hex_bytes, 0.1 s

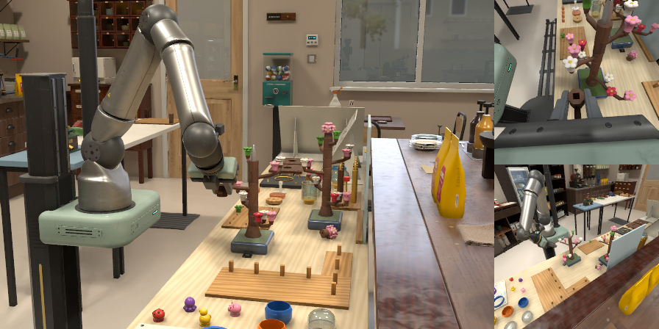R -61 340 1391, 18 67 72, 97 -2 -23, 26. Camera 526, 0 19 98, 100 0 0

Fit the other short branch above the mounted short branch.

9128737AB8AF7FE776FFF
